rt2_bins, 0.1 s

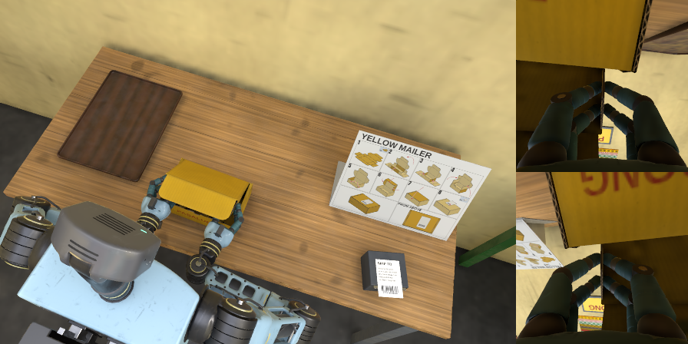R 426 -111 930, 99 -8 -12, 9 99 11, 0, tips 19 -7 131, 19 6 130, -19 7 130, -19 -7 131. L 428 105 932, 99 6 -11, -7 99 -10, 0, tips 19 8 130, 19 -5 130, -19 -7 130, -19 7 130. Base. Camera -51 -244 2085, 47 8 -88, 36 -93 10

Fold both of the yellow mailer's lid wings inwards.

0 128 128 128 128 128 128 255 128 125 130 128 132 131 128 131 130 128 124 131 128 128 128 128 128 128 255 128 131 130 128 125 130 128 125 130 128 132 130 128 128 128
